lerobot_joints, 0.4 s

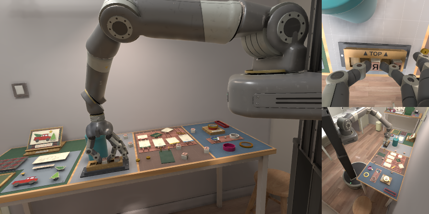R joints -28 77 -46 79 45 61 95, 684 -10 61, -2 -1 -100, -84 -54 2, 18, tips 0 -22 176, 30 95 176, 0 20 178, -30 95 176. Torso joints 864. Base. Camera 159 572 433, 37 -91 -21, -93 -36 -7
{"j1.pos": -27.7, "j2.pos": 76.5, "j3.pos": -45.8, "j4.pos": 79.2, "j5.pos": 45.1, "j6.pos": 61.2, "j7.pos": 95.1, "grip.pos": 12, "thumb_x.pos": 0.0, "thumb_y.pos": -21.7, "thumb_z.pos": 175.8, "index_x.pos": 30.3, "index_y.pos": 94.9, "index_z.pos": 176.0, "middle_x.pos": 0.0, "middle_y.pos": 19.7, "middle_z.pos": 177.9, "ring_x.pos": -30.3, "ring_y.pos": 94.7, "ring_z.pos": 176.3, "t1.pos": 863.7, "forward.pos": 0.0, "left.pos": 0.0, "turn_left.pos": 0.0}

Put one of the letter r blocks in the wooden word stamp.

{"j1.pos": -27.7, "j2.pos": 76.5, "j3.pos": -45.8, "j4.pos": 79.2, "j5.pos": 45.1, "j6.pos": 61.2, "j7.pos": 95.1, "grip.pos": 13, "thumb_x.pos": 0.0, "thumb_y.pos": -23.8, "thumb_z.pos": 175.9, "index_x.pos": 30.3, "index_y.pos": 94.8, "index_z.pos": 176.1, "middle_x.pos": 0.0, "middle_y.pos": 20.9, "middle_z.pos": 178.0, "ring_x.pos": -30.3, "ring_y.pos": 95.0, "ring_z.pos": 175.9, "t1.pos": 863.7, "forward.pos": 0.1, "left.pos": 0.0, "turn_left.pos": 0.0}
